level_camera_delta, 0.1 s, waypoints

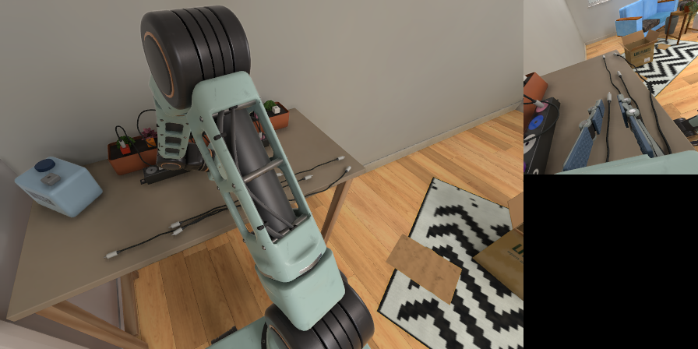R 3 517 522, 79 53 32, 36 2 -93, 32. Base. Camera 1348, 0 71 70, 100 0 0

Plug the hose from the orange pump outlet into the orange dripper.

R499500500500501502500 B500500500
